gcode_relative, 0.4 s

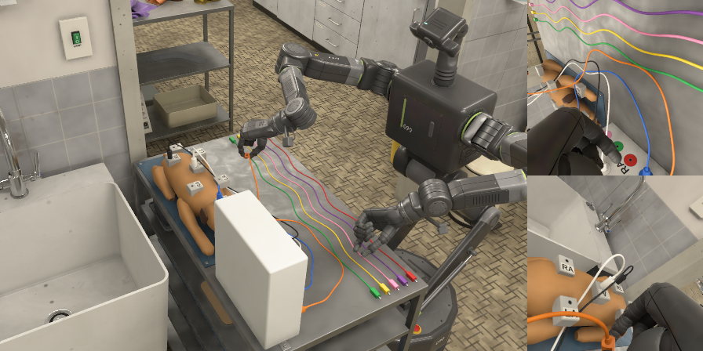R 593 -220 176, 8 -28 -96, 74 -62 25, 1, tips 15 35 123, 16 57 125, 7 45 63, -10 42 56, -22 42 51. L 570 257 154, 84 9 -54, 14 92 37, 10, tips 15 -29 124, 15 -64 125, 7 -44 74, -10 -40 66, -21 -39 59. Base. Camera 1389 915 1141, -48 -64 -60, -81 58 4

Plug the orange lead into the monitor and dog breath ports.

T1 G91 G1 X42.4 Y68.5 Z4.6 A11.3 B-7.7 C-9.1 S0.0
T2 G91 G1 X0.2 Y0.8 Z-0.3 A0.0 B0.0 C0.0 S10.0
